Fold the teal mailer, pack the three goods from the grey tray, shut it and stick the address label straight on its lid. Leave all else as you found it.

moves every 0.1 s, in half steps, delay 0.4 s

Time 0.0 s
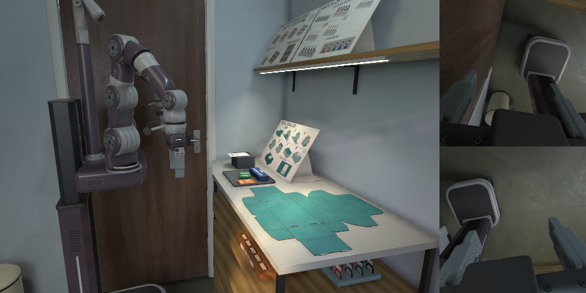C512 R459571473501600500531499405094e412471502 L413563651500600501531501405094e377470603

hold
R500494500 L500494500
R500484500e500484500 L500484500e500484500
R500468500e502466499 L498468501e501466502
R498454501e500454500 L498454501e500454500
R498446501e495454503 L498446501e496454497
R500446500e495456503 L500446500e498456496
R500452500e498458501 L500452500e499458498
R500456500e500458500 L499458498e500458500
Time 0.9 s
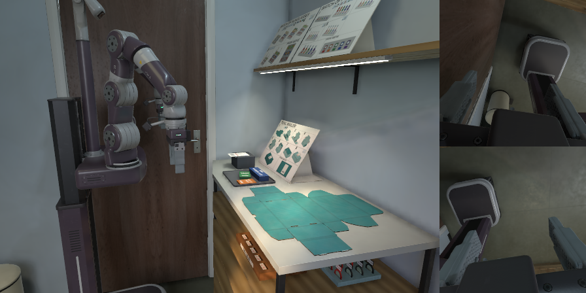C512 R459564473501600500531499405094e412465502 L413557651500600501531501405094e377465603

R498458501e500458500 L499458498e500458500
R500458500e500458500 L500458500e500458500
R499458498e502458499 L498458501e501458502
R499460498e502458499 L498462501e501458502
R498468501e505458497 L500468500e504460505
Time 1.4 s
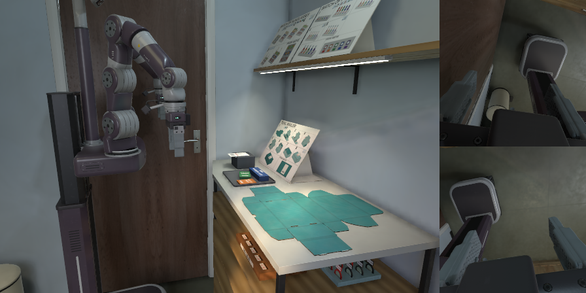C512 R459553473501600500531499405094e411456503 L413546651500600501531501405094e377455602

R498482501e507470497 L500480500e504470505
hold
R500498500
hold
hold
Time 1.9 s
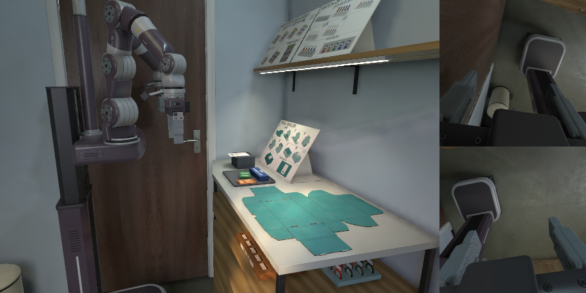C512 R458543473501600500531499405094e412445502 L413536651500600501531501405094e377444603

hold
B501497499
B502488498
B504477496
B505465494
B507455492
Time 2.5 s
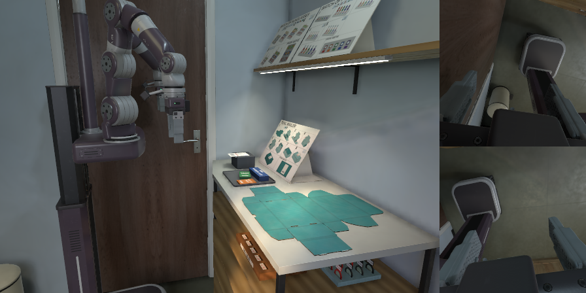C512 R459543473501600500531499405094e413443501 L413536651500600501531501405094e378443603

B508446491
B509440489
B510436489
B510434488
B510434488
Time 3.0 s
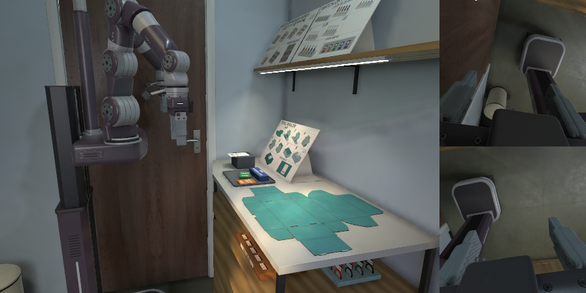C512 R464543456501600499529499404094e421443483 L422536635500600501529501404094e387443585

B510436489
B509441490
B508448491
B507456492
B505467494
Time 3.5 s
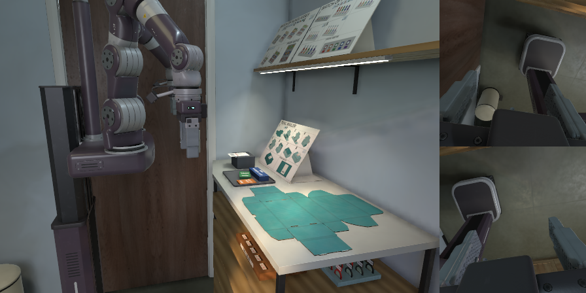C512 R475543425501600499526499403094e430443457 L439536605500600501525501403094e401443560

B503479496
B502491498
hold
hold
hold
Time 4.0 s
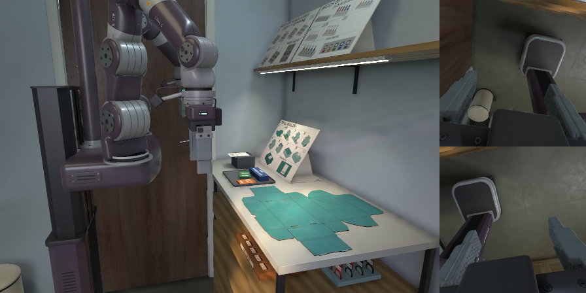C512 R483543398500600500523500403094e439443432 L453536579500600501522501402094e413443536

hold
hold
hold
hold
hold
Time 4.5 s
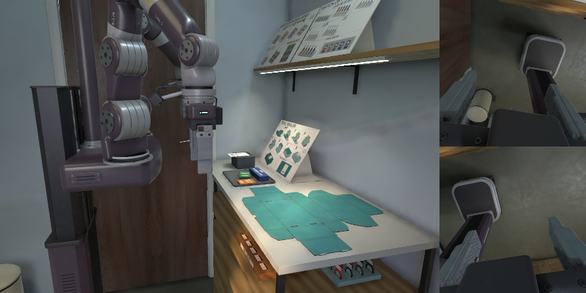C512 R483543397501600499522499403094e440443430 L454536578500600501522501402094e414443534

hold
hold
R541522520501500493491 L543526493501500493491
R583546542503500488483 L584552486503500488483
R604558554504500485500 L606564485504500485500
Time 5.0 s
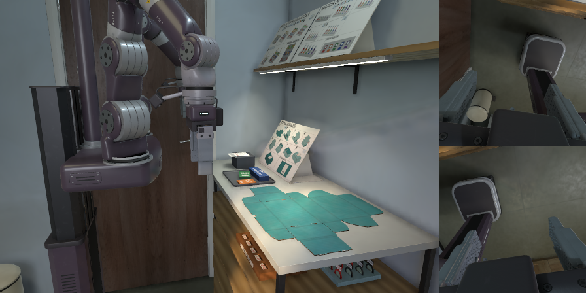C512 R483543396501600500522499403094e440443429 L454536578500600501522501402094e414443534

R608558554505500482491 L609564483503500483491
R604556554504500480500 L607564482502500481500
R600554552504500480492 L602562482504500480492
R600554552504500480500 L600560483504500480500
R601554553504500480491 L602562482504500480491
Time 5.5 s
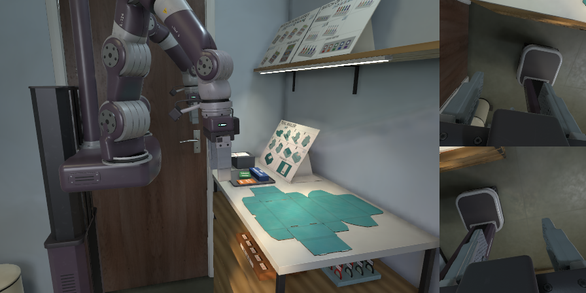C512 R497551403507600501522499403077e449445426 L468545576507600503522501402077e423444540

R602554555506500480500 L605562483502500481500
R601554553506500480492 L603562484502500481492
R603554552504500480500 L605562483504500480500
R603552552504500480491 L604560481504500480491
R602550555504500480500 L604560481504500480500
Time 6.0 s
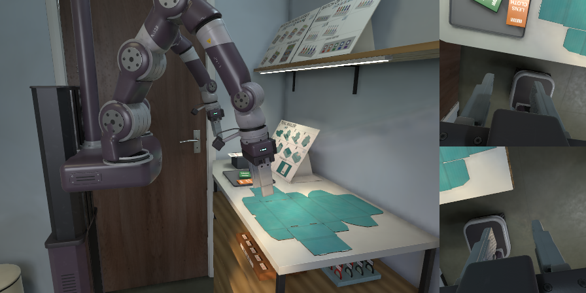C512 R524566418521598504522499403051e471455426 L496562572521598506522501402051e444453547

R602550555504500480492 L602560482504500480492
R604550554504498480500 L604560481504500480500
R603550552504498480491 L604558481502500481491
R603550552504500480500 L606558480502500481500
R600548552505500482492 L604556481505500482492
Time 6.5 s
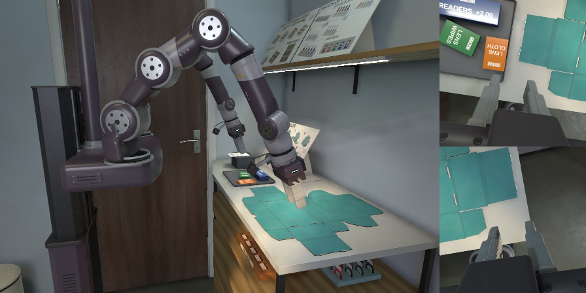C512 R550581432536593508522500402034e490471431 L524578568535593509522501403034e464469549

R589542546505500482500 L590550483504500485500
R574536538504500485500 L575542486502500486500
R565534533502500486492 L565538488503500488492
R563546530504500485500 L562550490505500487500
R562564528504500485500 L564566494505500487500
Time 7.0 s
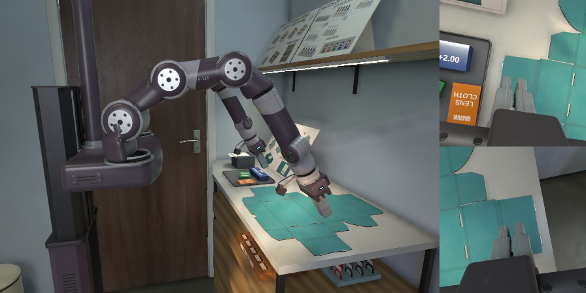C512 R576596447549587511522500402008e503493439 L551595564548587511522500403008e480491547

R554566520503500488500 L554568496504498489500
R537552511 L535552499504498494500
R518528505 L517528498
R504506500500500496500 L504508498504498498500
hold
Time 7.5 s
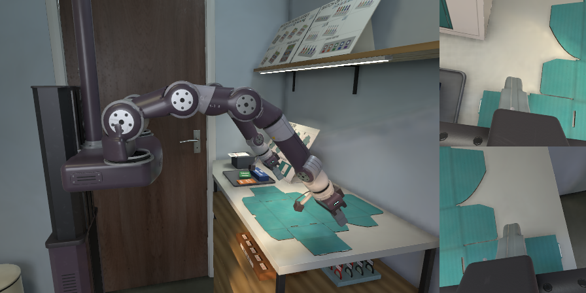C512 R594609456558580513522500403000e509516443 L568609562557581512521499402000e488512546

R496496500
hold
hold
hold
hold
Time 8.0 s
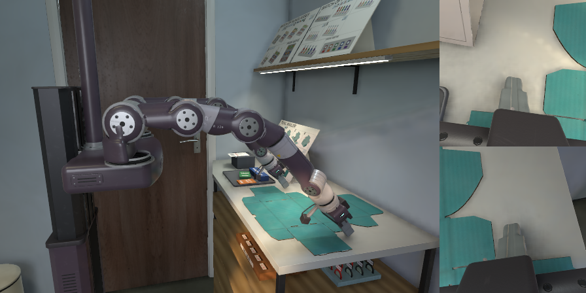C512 R599617457561578514522500402000e510527444 L573617562560579513522499402000e488524545

R481498493500500504500 L486500494499502503500
R468498489499502507500 L475502490498502505500
R464500491499502507500 L471504490499502507500
R463502491499500507500 L467504491497502508500
R440504487497500512500 L446504488497500512500
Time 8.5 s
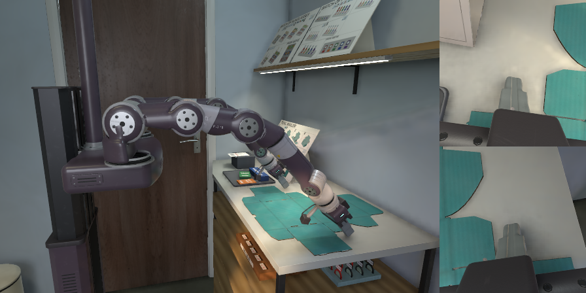C512 R599617457561578514522500403000e510527444 L573617562560579513522500402000e488524545

R416500483495500518500 L425500483495500518500
R402500481496500520500 L413500480496500520500
R402500481497500521500 L408502480495500522500
R402502481495500522500 L411500481495500522500
R404502480495500522500 L415502481494500520500
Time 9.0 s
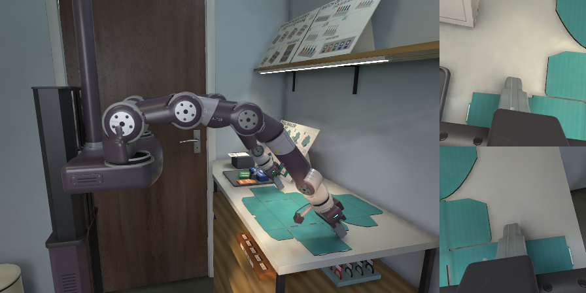C512 R591618455555582512521500402000e510521443 L565619560554583511521500402000e488518545

R406502481495500522500 L416502483494500520500
R407502483497500521500 L419502484494500520500
R424502485497500517500 L436500487497500517500
R446502490497500512500 L455500490497500512500
R471502494 L476500496
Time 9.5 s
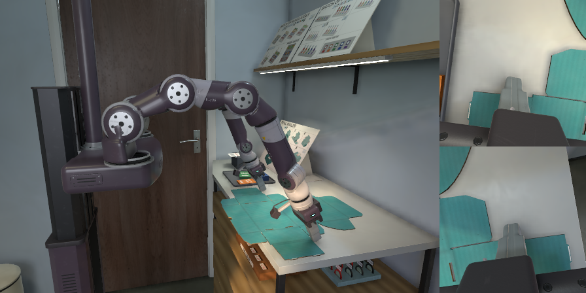C512 R568618450540591509521500402000e506508442 L543619555539592508521499402000e486506544

hold
hold
hold
hold
hold
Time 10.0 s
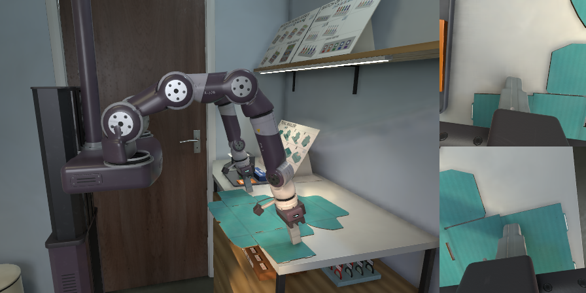C512 R553619446528596506521500402000e506501441 L529619552527596505521499402000e485501544

L497496499
hold
hold
hold
R507490501
R522480505
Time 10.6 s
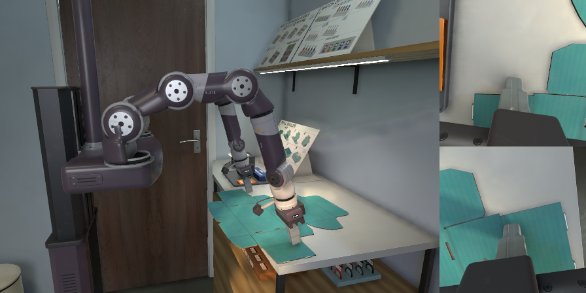C512 R553619446528596506521500402000e506501441 L529619552527596505521499402000e485500544

R552482506501500488500
R573492509503500479500
R554504507505500482500
R521512503
R496512500
R480508496498500501500e502502499 Le498502501
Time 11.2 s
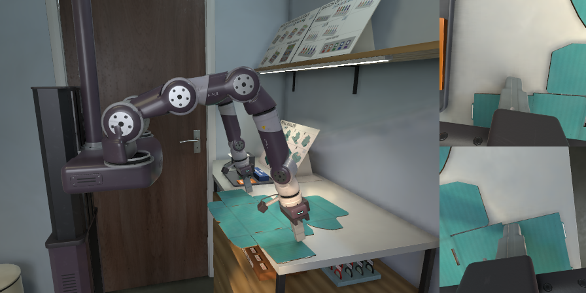C512 R558616447530595506522500402000e507501441 L529619552527596505521499402000e485500544

R468502493498500505500e504492498
R460502490499500507500e505486496 Le501502502
R455502490500500509500
R456500492498500510500
R461500492497500508500
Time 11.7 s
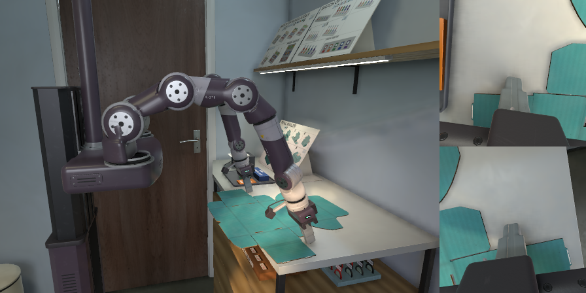C512 R564619448537593508522500402000e506506441 L529619552527596505521499402000e485500544

R469502495499500507500
R479502497
hold
hold
hold
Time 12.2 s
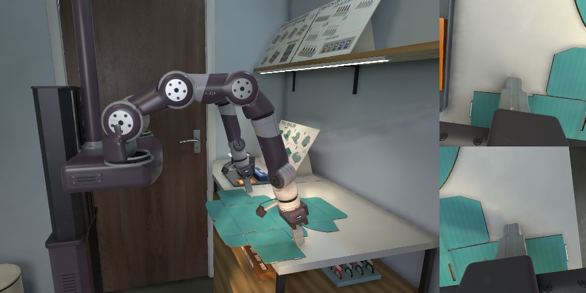C512 R555619446530595506522500402000e506502440 L529619552527596505521499402000e485500544

hold
hold
R493498499
hold
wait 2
R496498500
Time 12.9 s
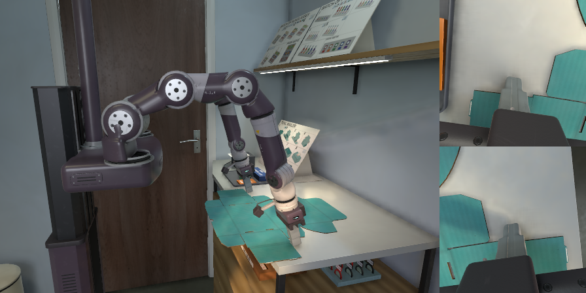C512 R553619445528596506522500402000e506502440 L529619552527596505521499402000e485500544

hold
R494498501 L496498502 B501499500
R492498502 L495498503 B502499500
L492498502 B502499500
R492500502 L492500502500498500500 B503499499
R490498503 L490500503 B503499499
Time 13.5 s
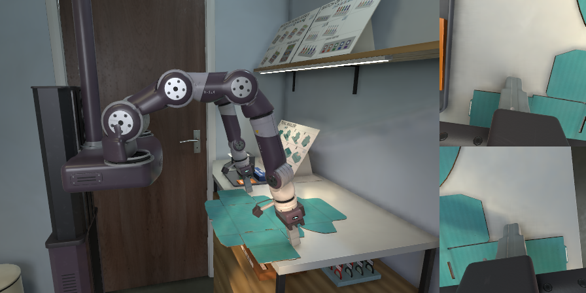C512 R552619445528596506522500402000e505502440 L529619552527596505521499402000e485500544

R490498503 L488500503 B503499499
R488500503 L488498503 B503498500
R488498503 L488498503 B504498500
R488498503 L488498503 B504498499
R488498503 L488498503 B504498499
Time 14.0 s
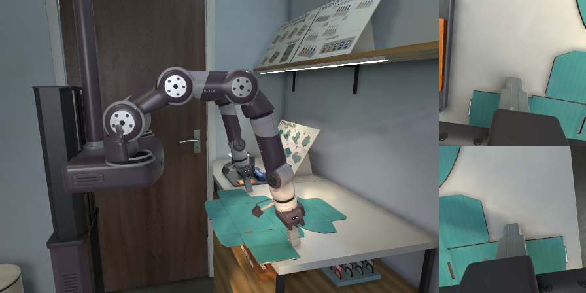C512 R552619445528596506521500402000e506502440 L529619552527596505522499402000e486500544

R487500504 L489498505 B504498499
R488498503 L488498503e495500504 B505498499
R488498503500498500500 L487498504 B504498499
R488498503 L488498503 B504498500
R487498502 L490498503 B504499500
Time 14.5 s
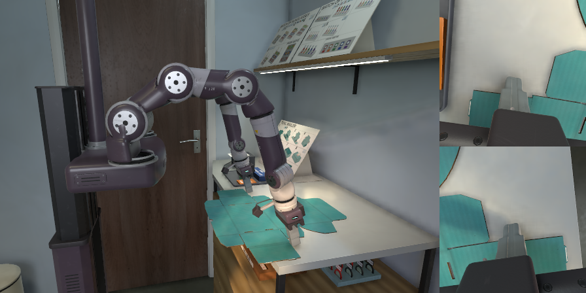C512 R552619445528596506521500402000e506501440 L529619552527596506522500402000e488499543

R490498503 L490500503 B503499499
R493500503 L493500503 B502499499
R492500502 L492498502 B503499500
R491498500 Le486506498
L496498500 B501499499
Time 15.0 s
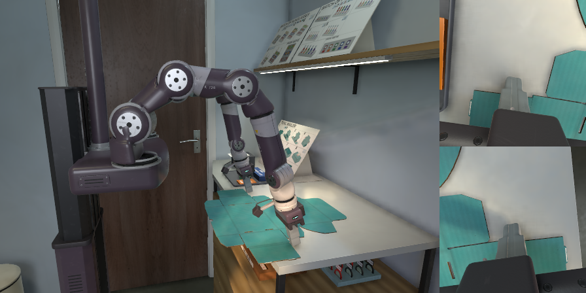C512 R552619445528596507522500402000e506501439 L529619552527596505522500402000e489499544

B501499499
R496498500
hold
hold
hold
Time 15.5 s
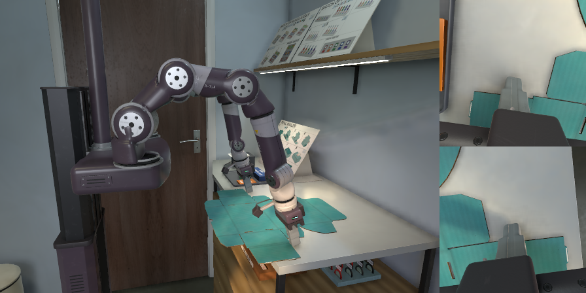C512 R552619445528596506522500402000e506501439 L529620552527596505521499402000e490498544

R497496499 L497496499
Re503500501 Le497502499
Re503502501 Le492506497
Re503502501 L498500501e492508497
R496500502e500504500 Le495506498
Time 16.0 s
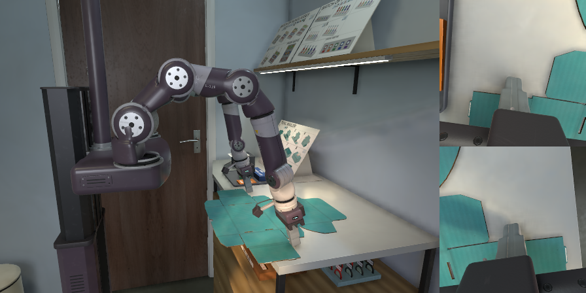C512 R552619445528596506521500402000e506501439 L529619552527596505521499402000e491498544

Re500504500 Le497504499
R497500499
hold
hold
hold
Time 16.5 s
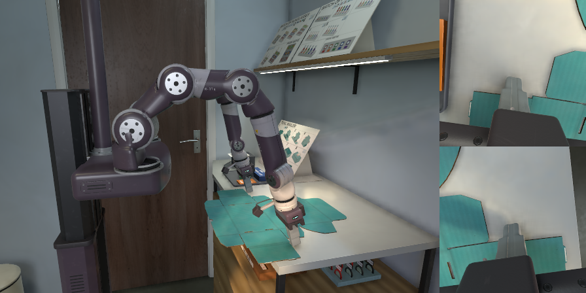C512 R552619445528596506521500402000e506501439 L529619552527596505521499402000e489499544

R498488501499500498500 L500488500501500497500
R498472501497500495500 L504472498500502496510
R486444494483492488500 L509448487502516490507
R468422484466482485500 L515428471499532485509
R431442476459476489500 L513438445496544487500
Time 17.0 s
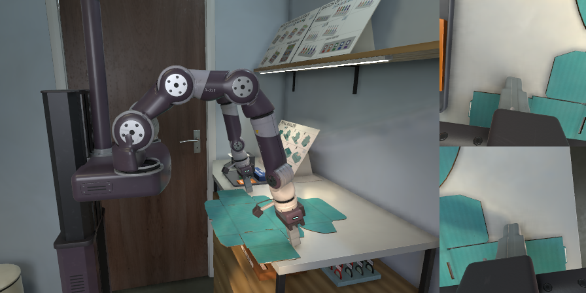C512 R552619445528596506521500402000e506501439 L529619552527596505521499402000e489499544

R394484469458474496500 L507464419493550490505
R376512469472478498500 L501488402492554493500
R373520472495484494500 L500500398491556495504
R379520479522498494500 L498504399490556498500
R388518483542516495500 L496504400490556498504
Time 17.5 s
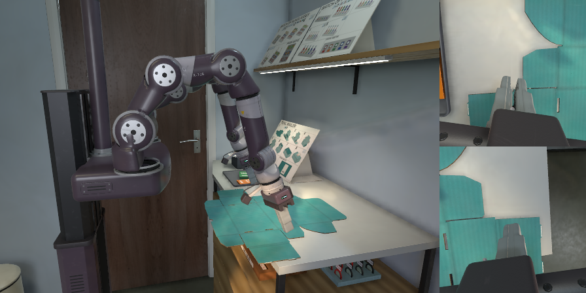C512 R543606441538592489533476409000e498489443 L533605544536593497497498400013e485488541

R406514490553528499500 L498504403492554497500
R422512495555536503500 L501504404494556496504
R437510499553540503500 L501506404495556494500
R447508501553542503500 L499504405493556490504
R455508504550544503500 L499508405490554489500
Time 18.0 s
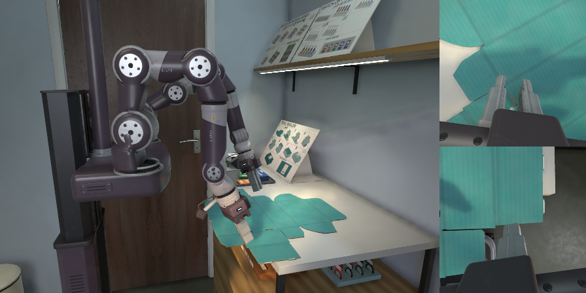C512 R512611435543590501533485407000e481490436 L533605518532591473449492414021e487489533

R459510507550544503500 L498514408491554486505
R466516512549542501500 L499532416490552485500
R473518517551542500500 L501550424489550486500
R480520523552540497500 L501550446490536489500
R486522527553538495500 L500536473495516494500
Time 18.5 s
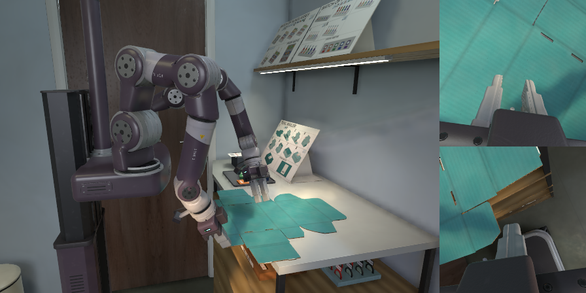C512 R498614434545585527496532405000e480495416 L534607493520587455414494450034e490495523

R492522530554536492500 L499522489
R495522531555534489500 L498514496500502500500
R497522530555532485500 L499510498
R500522531552528484500
R504522536550512480500
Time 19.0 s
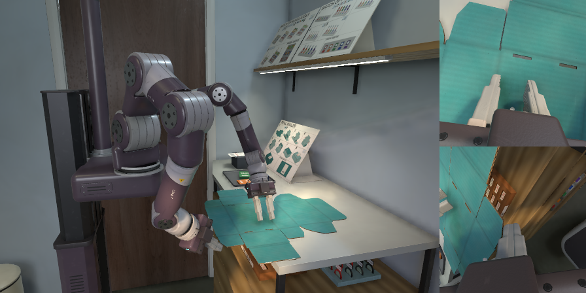C512 R493620439559567545467571438000e476515395 L535618478512583446402500478034e494509516

R506520544543492475500
R503514547532468474500
R499508545520450477500
R499504540510440480500
R498502537506438480500
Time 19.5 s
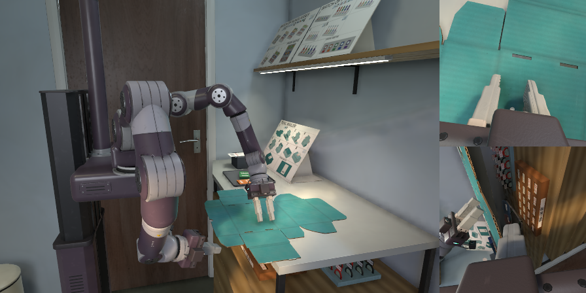C512 R493626448576532557471595487000e463545385 L535618478512583446402500479034e495510516

R503500539498442481500
R510498540490452485500
R509486529490470489500
R503472512496488495500
R498458501492500497500
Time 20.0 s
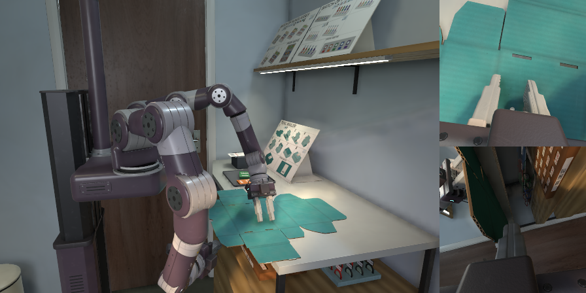C512 R492627459544508589494600493000e478557393 L535618478512583446402500479034e495510516

R499448498485506496500
R504444500481506493500
R510444502479506493500
R520448506475502494500
R532452507471498494500
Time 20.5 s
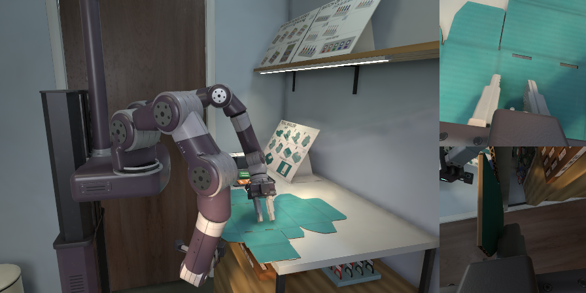C512 R494621464528514595503599484000e489548400 L535618478511583445402500479034e495510516

R545460510466494494500
R553468512466492494500
R555478513469492495500
R557488512472494498500
R558502510475494499500
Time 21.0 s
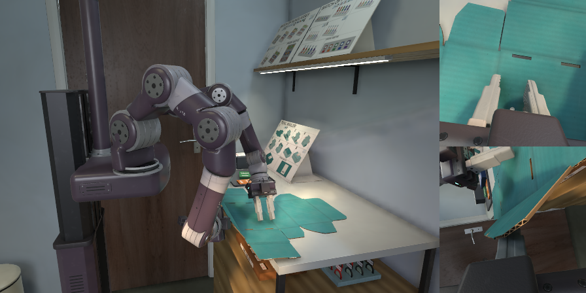C512 R499608465532535588507592461000e492524405 L535617478511583445402499479034e495510516

R558514510477494498500
R555526509479496499500
R550534507484496499500
R533526504490498498500
hold
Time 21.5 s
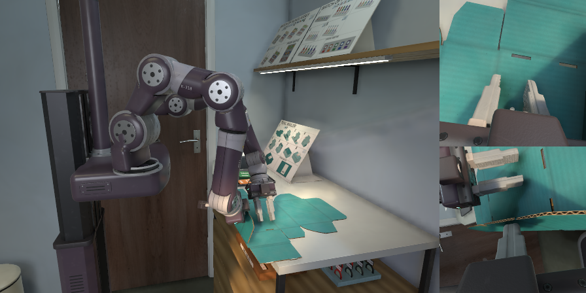C512 R513605468527557578513578438000e496504422 L535618478512583445402500479034e495510516

hold
hold
R507506501
hold
hold
